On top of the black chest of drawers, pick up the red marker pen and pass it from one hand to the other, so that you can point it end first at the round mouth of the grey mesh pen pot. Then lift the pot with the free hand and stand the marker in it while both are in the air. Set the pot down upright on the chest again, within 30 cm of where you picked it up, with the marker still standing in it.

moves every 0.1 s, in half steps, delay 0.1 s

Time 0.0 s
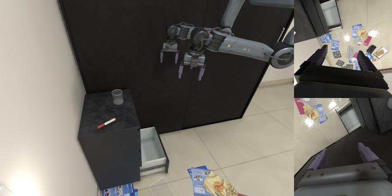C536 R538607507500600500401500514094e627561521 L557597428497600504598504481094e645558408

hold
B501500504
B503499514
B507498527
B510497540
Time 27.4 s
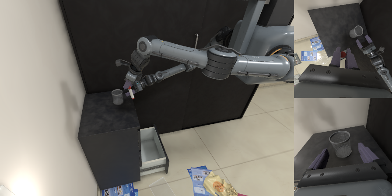C536 R453662493409531472471500596094e587628543 L470610432461586534531477592019e562553373

hold
hold
hold
R484504491
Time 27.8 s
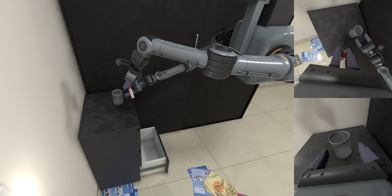C536 R453662493409531473471500596094e585628541 L470610432461585534532478592019e562552374

R467512482
R455514476
R451516480
R453516484
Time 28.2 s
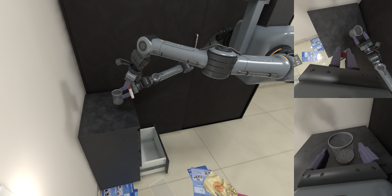C536 R445665489409531473471500596094e580626535 L470610432461585534532478592019e562552374

R459514488
R468512492
R476510493
hold
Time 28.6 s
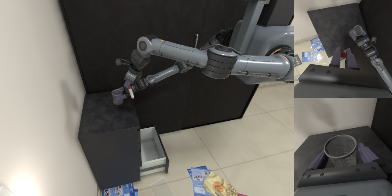C536 R437668487409531473471500596094e570621524 L470610432461585534532478592019e562552374

R498500498
hold
hold
R498500500500500500495
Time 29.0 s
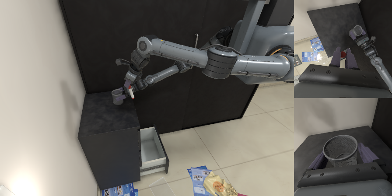C536 R436668486409531473471500596094e569620522 L470610432461585534532477592019e562552374

hold
hold
hold
R500500500500500500495
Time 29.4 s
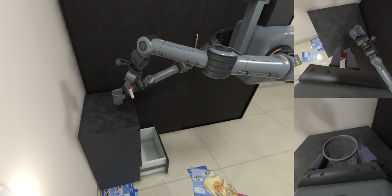C536 R436668486409531473471500596089e568620522 L470610432461585534532477592019e562552374

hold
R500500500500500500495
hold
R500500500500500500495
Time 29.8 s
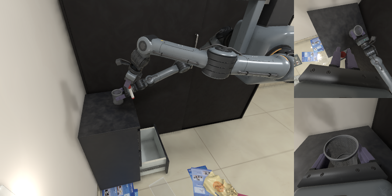C536 R436668486409531473471500596081e568620522 L470610432461585534532477592019e562552374

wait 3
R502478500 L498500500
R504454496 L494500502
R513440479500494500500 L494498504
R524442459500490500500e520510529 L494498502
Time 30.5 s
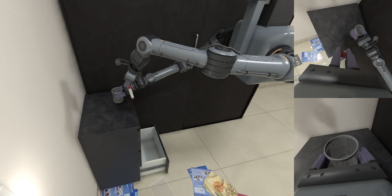C536 R437662485409531472471500596082e570620525 L469610433461585534532477592019e562552375

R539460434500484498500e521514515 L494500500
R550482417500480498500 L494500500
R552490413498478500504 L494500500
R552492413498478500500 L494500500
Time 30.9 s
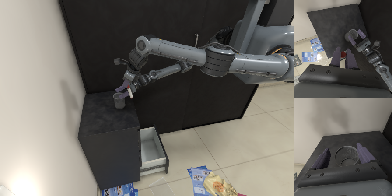C536 R446654470414532461459500591083e574623530 L468610433461585534532477592019e562552377

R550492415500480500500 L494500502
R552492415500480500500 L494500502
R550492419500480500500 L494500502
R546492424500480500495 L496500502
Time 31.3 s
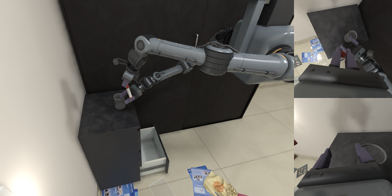C536 R457652451421531448445500584077e576625529 L466610433461585534532477592019e561552379

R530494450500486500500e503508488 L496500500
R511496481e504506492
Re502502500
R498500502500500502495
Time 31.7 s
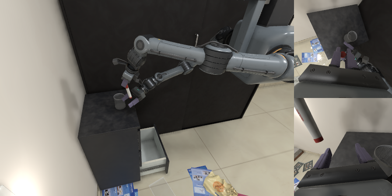C536 R463651442425532442439500579072e577626527 L466610433461585534532478592019e561552381

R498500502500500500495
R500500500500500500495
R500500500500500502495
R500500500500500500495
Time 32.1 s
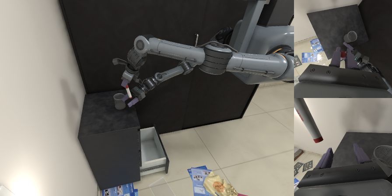C536 R463651443425531442439500579062e577626527 L466610433461585534532478592019e561552381

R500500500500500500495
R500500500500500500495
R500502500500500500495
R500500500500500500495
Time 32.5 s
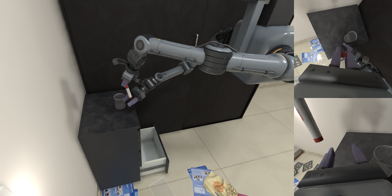C536 R463651443425531442439500579052e577626527 L466610433461585534532478592019e561552381

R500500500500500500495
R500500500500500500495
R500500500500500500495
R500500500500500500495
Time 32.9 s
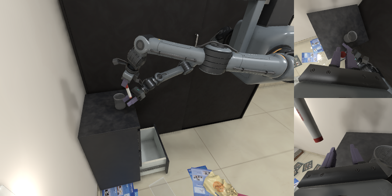C536 R463651443425531442439500579042e577626527 L466610433461585534532477592019e561552381

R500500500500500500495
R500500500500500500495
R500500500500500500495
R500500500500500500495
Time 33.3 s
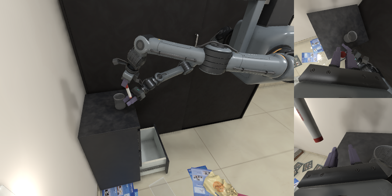C536 R463651443425531442439500579032e577626527 L466610433461585534532477592019e561552381

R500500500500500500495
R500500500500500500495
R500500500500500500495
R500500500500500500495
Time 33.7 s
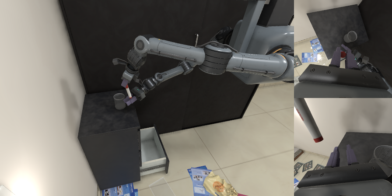C536 R463651443425531442439500579022e577626527 L466610433461585534532477592019e561552381

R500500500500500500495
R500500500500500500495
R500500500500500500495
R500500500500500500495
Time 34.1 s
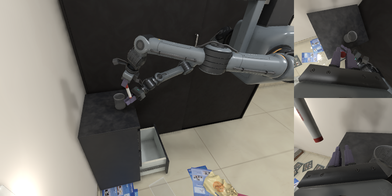C536 R463651443425531442439500579012e577626527 L466610433461585534532477592019e561552381

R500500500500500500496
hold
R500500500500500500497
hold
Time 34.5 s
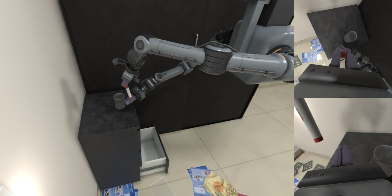C536 R463651443425531442439500579000e577626527 L466610433461585534532477592019e561552381

R503502510500502500540
R510504530500508500540
R517510555500514500540
R524514579500520500540
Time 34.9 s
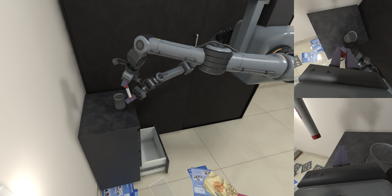C536 R464652447423531445442500581000e579627530 L466610433461585534532478592019e561552381

R521518591500520500540
R509524592500518500540
R490526585500516500540e525506525
R472526570498508500540
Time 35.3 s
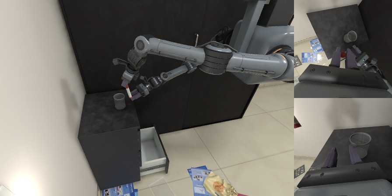C536 R467657467416531457454500589046e588630540 L466610434461585534532477592019e561552381

R465526552498502500540
R466518540
R475514525
R489508513
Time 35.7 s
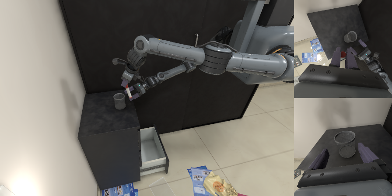C536 R460662478415531458456501590093e587629541 L466610434461585534532477592019e561552381

hold
hold
hold
R484506493
R465512486
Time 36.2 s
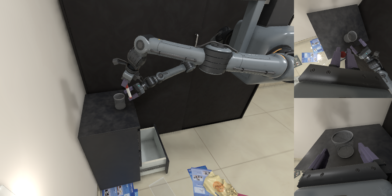C536 R459662479415531458456501590093e586628541 L466610433461585534532477592019e561552381

R453514478
R451516478
R455518482
R461516486
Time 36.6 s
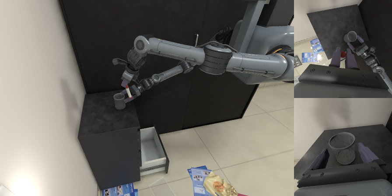C536 R450665475415531458456501590093e578626532 L466610433461585534532478592019e561552381

R467512490
R476508491
R488504495
hold
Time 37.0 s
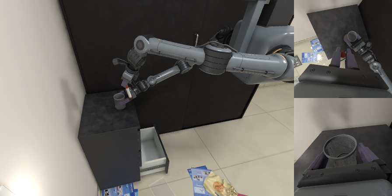C536 R442668472415531458456501590093e571622523 L466610433461585534532478592019e561552381

hold
hold
R500500500500502500493
hold
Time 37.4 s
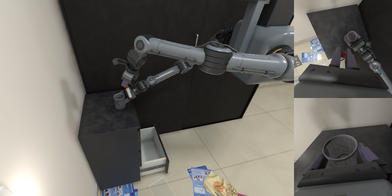C536 R442668472415531458456501590093e570622523 L466610434461585534532477592019e561552381

hold
hold
R500500500500500500493
hold
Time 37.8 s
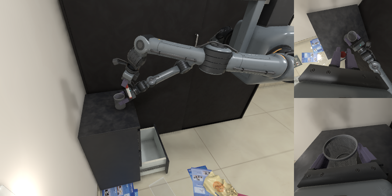C536 R442668472414531459457501590086e570622522 L466610433461585534532477592019e561552381

R500500500500500500493
hold
hold
hold
R502474500
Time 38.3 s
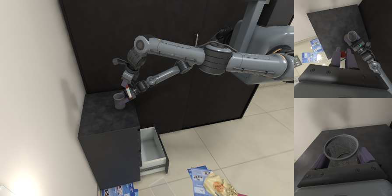C536 R442668472414531459457500590081e570622522 L466610433461585534532477592019e561552381

R506448494500498500500
R519438471500492500500 L498500502
R535442446500488500500e517510521
R550460425500484500500e518514509
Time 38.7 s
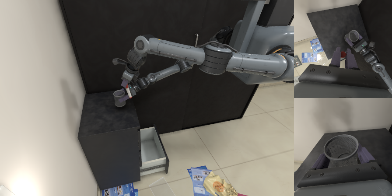C536 R444659469415531457455500589081e572622528 L466610434461585534532477592019e561552381

R560478413500480500500e516514501 L500500498
R560486411500480502500 L498500500
R556488415500482502500
R550490425500482500500
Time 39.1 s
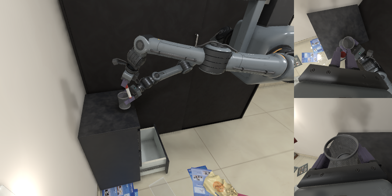C536 R457653451422531446443500582081e576625528 L465610433461585534532477592019e561552382

R543490438500486500500
R532492452500490500500 L498500500
R522494467500492500500 L498500500
R513496481
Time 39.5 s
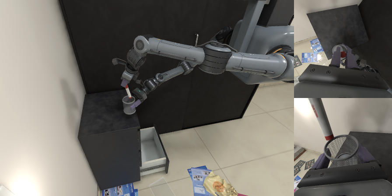C536 R466651437428531438435500576081e577626527 L465610434461585534532478592019e561552382

R504500494498498500500
R500500500
hold
hold
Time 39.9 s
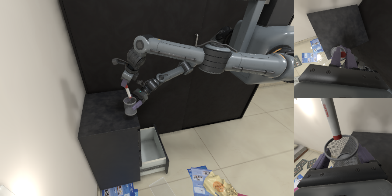C536 R468651435429531436433500574081e577627526 L465610434461585534532478592019e561552382

hold
L502520502
L504540506
L506558508
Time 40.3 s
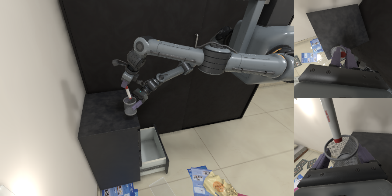C536 R468651435429531436433500574081e577627527 L465613434461586534532478592019e561553382

L506564508500500502500
R500500500 L506568508
L506564506
L506556506
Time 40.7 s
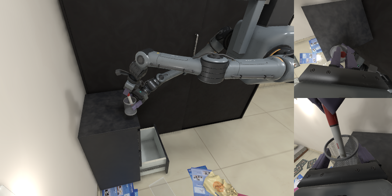C536 R468651435429531436433500574081e577627527 L467627436461585534532478592019e561561379

L504546506
L502536504
L502526504
L502514502
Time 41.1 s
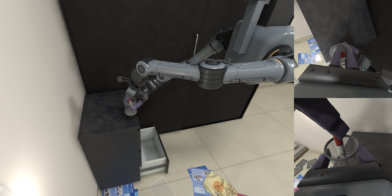C536 R468651435429531436433500574081e577627527 L468637437460585534532478592019e561567379

hold
hold
hold
L500498500500500500513
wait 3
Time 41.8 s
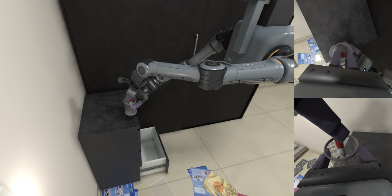C536 R468651435429531436433500574081e577627527 L468638437460585534532478592019e561568379

hold
hold
L500488500
L500468500
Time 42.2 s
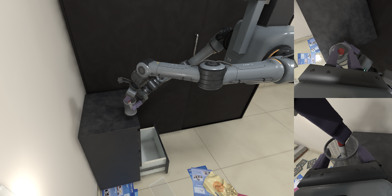C536 R468651435429531436433500574081e577627527 L468638437460585534532478592032e561568379

L510448497
L528434493
R490506501500502500500 L551444483
R470518504500508500500 L575472478
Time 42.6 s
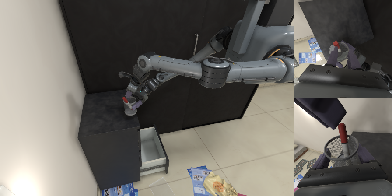C536 R468651435429531436433500574081e577627527 L471627436460585534532478592032e561562373

R456532506500512500500 L583492476
R452544508500514500500 L575496478
R460552510500512500500 L559498485
R474550507500508500500 L545500488
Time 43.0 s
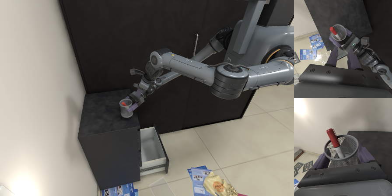C536 R460658436425531442439501579081e574626520 L488623431460585534532478592032e567562355

R488544505 L530500492
R496532500 L514502497
R498518500
R498508502
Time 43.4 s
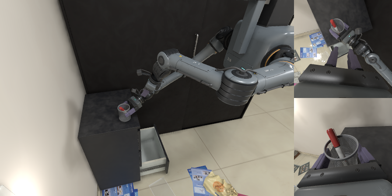C536 R456668437423531444442501581081e572625513 L495623430460585534532478592032e569562349

hold
hold
R502500500500500500513
hold
hold
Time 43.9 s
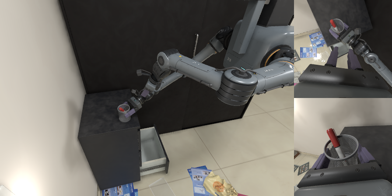C536 R456668437423531445442500581081e572625513 L495623430460585534532478592032e569563349

hold
hold
hold
R502500502
R515496511
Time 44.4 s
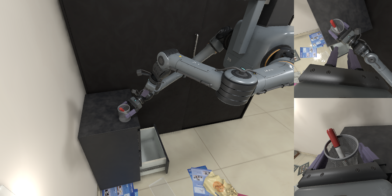C536 R456668437423531445442500581094e572625513 L495623430460585534532478592032e569563349

R529488523e530522539
R546482536
R558478541
R558478541
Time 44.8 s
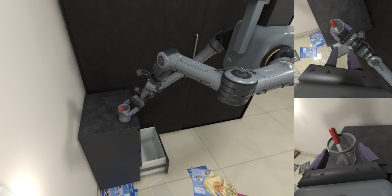C536 R462666442423531445442500581094e578629521 L494623430460585534532478592032e569562349

R552480535
R542482530
R533486522
R519492513
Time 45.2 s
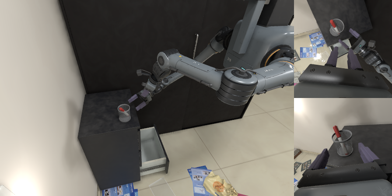C536 R474661450423531445442500581094e587632535 L495623430460585534532478592032e569562349

hold
hold
hold
hold
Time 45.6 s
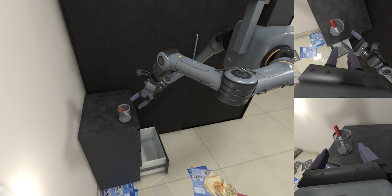C536 R476660452423531445442500581094e589632538 L494623430460585534532478592032e569562349

hold
hold
hold
hold
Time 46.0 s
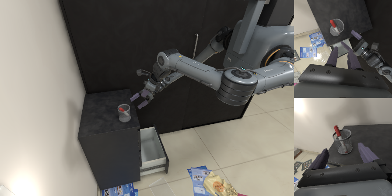C536 R476660452423531445442500581094e589632538 L495623430460585534532478592032e569562349

hold
hold
hold
hold
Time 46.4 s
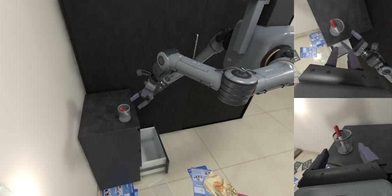C536 R476660452423531445442500581094e589632538 L495623430460585534532478592032e569562349

done
